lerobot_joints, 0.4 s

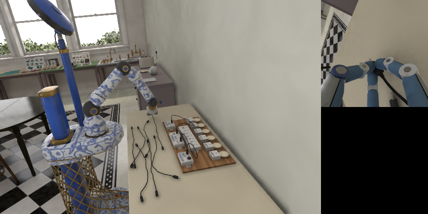R joints -23 44 -7 112 86 50 33, 468 309 50, 0 74 -67, 1 -67 -74, 5, tips 0 -8 145, 11 3 146, -12 3 145. Torso joints 567. Base. Camera 347 -1290 750, 12 92 -38, 98 -16 -9
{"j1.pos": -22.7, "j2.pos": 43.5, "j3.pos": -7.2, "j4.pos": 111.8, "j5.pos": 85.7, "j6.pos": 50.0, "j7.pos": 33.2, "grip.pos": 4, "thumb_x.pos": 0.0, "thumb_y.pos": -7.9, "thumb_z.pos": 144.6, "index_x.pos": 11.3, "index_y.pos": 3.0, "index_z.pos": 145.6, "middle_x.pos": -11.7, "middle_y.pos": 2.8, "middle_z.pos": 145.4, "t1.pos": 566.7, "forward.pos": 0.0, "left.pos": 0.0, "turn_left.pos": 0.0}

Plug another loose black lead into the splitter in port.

{"j1.pos": -22.6, "j2.pos": 35.4, "j3.pos": -12.4, "j4.pos": 110.4, "j5.pos": 71.3, "j6.pos": 52.4, "j7.pos": 39.2, "grip.pos": 0, "thumb_x.pos": 0.0, "thumb_y.pos": -5.3, "thumb_z.pos": 143.5, "index_x.pos": -3.7, "index_y.pos": -1.1, "index_z.pos": 137.5, "middle_x.pos": 4.3, "middle_y.pos": -1.3, "middle_z.pos": 137.3, "t1.pos": 566.8, "forward.pos": 0.1, "left.pos": 0.0, "turn_left.pos": 0.0}
